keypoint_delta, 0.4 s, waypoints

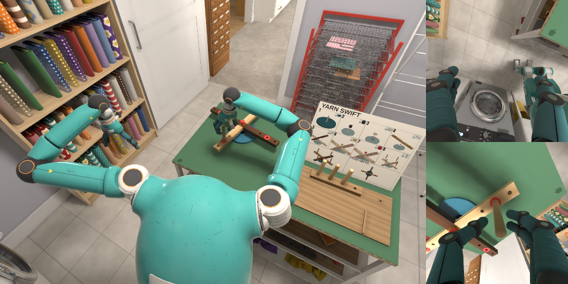R 16 797 775, -13 98 14, -95 -9 -29, 31, tips 0 -24 145, 12 24 146, -12 24 146. L -452 745 656, 0 100 0, 98 0 -20, 126, tips 0 75 145, 12 -74 147, -12 -74 147. Base. Camera 955, -4 75 66, 100 5 0

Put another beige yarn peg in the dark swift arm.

R506465497503500502495499500t500500500i500501500m500501500
